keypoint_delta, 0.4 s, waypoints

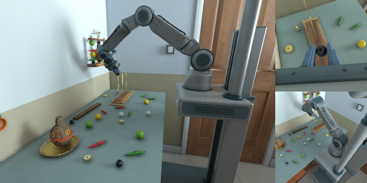R -158 178 1132, 32 71 63, 89 0 -45, 25. Base. Camera 434, 0 28 96, 100 -1 0

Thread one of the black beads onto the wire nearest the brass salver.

R503503504505500497494500503 B500500500
